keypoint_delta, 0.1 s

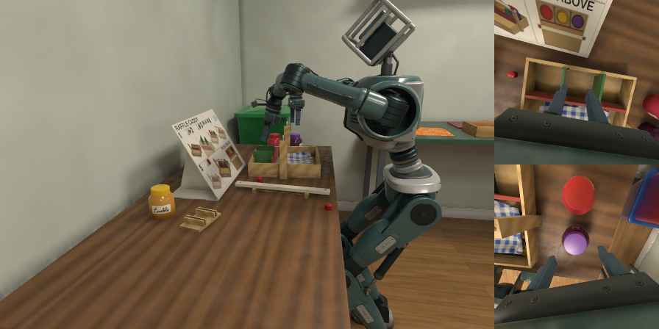R 243 289 1667, -1 100 0, -19 0 98, 78. L 66 308 1391, -30 95 5, 20 1 98, 34. Base. Camera 1248, -1 30 96, 100 3 0

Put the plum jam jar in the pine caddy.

R502506497500499499499500499 L492489446510504503503502492 B500500500
